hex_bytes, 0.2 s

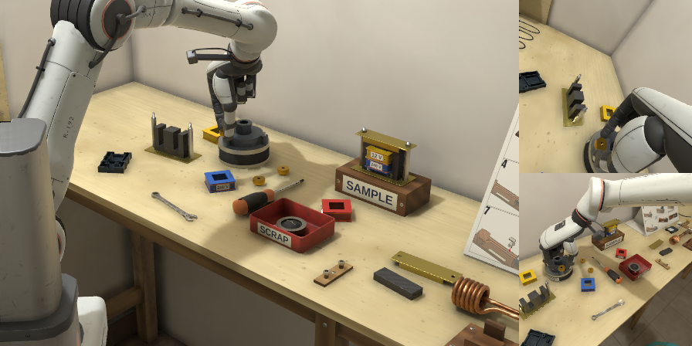R -70 710 1705, 2 100 1, -29 0 96, 13, tips 21 43 177, 22 89 179, 9 64 88, -15 61 79, -31 60 72. Base. Camera 799, 0 43 90, 100 -1 0

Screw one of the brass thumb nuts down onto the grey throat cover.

8038068037FA801451DD98047BC80280382F7FF8017F18538117D38378017F0836800800800
